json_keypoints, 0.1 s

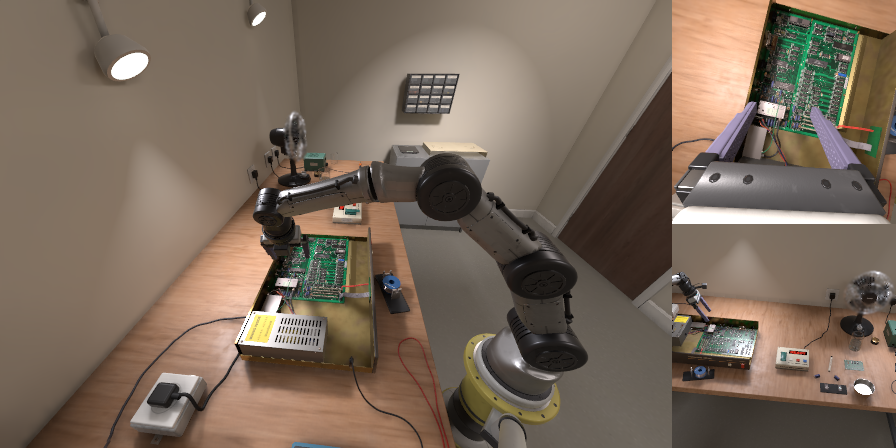R 510 240 155, 36 -27 -89, -60 -80 0, 80. Camera 68 443 576, 64 -53 -56, -64 -77 0
{"arm": {"points": [466.6, 272.0, 262.3, 540.1, 279.6, 155.3, 480.4, 199.4, 155.4]}}

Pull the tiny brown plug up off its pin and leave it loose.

{"arm": {"points": [465.6, 273.2, 264.4, 539.0, 280.9, 157.4, 479.3, 200.7, 157.4]}}
